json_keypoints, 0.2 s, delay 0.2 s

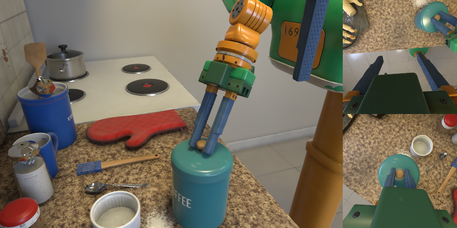R 432 152 164, 45 25 -86, 50 -87 0, 20. L 352 298 316, 0 0 -100, 0 -100 0, 80. Camera 587 486 411, -26 -85 -46, -96 29 -1
{"right": {"points": [378.1, 122.2, 266.9, 422.0, 169.7, 163.9, 441.6, 135.3, 164.1]}, "left": {"points": [352.0, 298.1, 435.7, 352.0, 247.9, 315.8, 351.9, 347.9, 315.6]}}

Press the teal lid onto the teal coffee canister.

{"right": {"points": [380.6, 121.7, 265.1, 420.1, 174.4, 161.5, 445.7, 129.6, 161.4]}, "left": {"points": [354.8, 298.5, 435.0, 354.5, 248.2, 315.1, 354.5, 348.2, 314.9]}}
